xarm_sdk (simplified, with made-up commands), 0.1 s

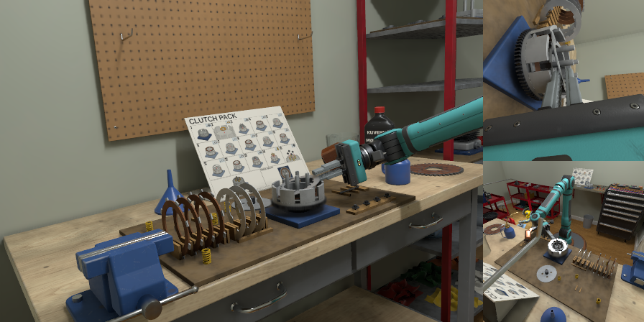R 656 152 113, 45 86 -22, 11 19 98, 8. Camera 3 968 361, 75 -64 -19, -66 -75 -8
arm.set_servo_cartesian([655.5, 151.6, 112.5, 102.8, -0.3, 152.3])
arm.set_gripper_position(63)

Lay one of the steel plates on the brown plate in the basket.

arm.set_servo_cartesian([648.7, 138.6, 118.3, 102.7, -0.2, 152.3])
arm.set_gripper_position(70)
